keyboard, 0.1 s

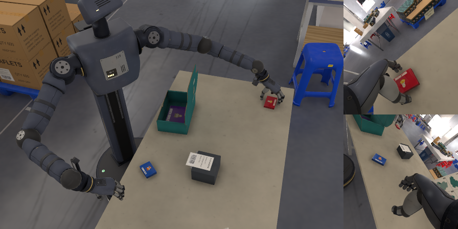R -330 1130 676, 0 100 0, 95 0 32, 59, tips 15 10 124, 21 84 126, 4 84 125, -12 85 121, -27 87 109. L 474 1235 1303, 0 100 0, -91 0 41, 79, tips 15 1 124, 24 -94 126, 6 -94 125, -10 -40 66, -21 -39 59. Base. Camera 1264, -5 71 70, 100 7 0

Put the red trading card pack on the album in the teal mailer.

L> f4 x1
